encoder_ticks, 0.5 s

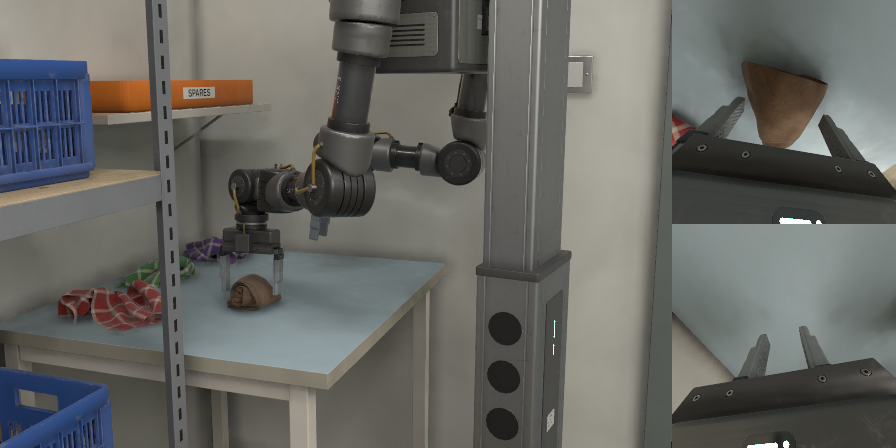R joints 2 -2 -12 100 -38 -93 41, 424 -128 881, 17 3 -98, -16 99 0, 42. L joints 5 3 -28 88 15 -94 115, 405 162 819, -2 9 -100, -98 -21 0, 104. Torso joints 945. Base. Camera -557 1397 1236, 51 -84 -18, -85 -52 -1
2069,2030,1906,3189,1614,990,2519,42,2100,2085,1730,3046,2214,981,3355,104,945,0,0,2048

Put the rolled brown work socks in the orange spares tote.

2069,2030,1906,3189,1614,990,2519,42,2097,2069,1750,2990,2212,1036,3343,104,945,0,0,2048
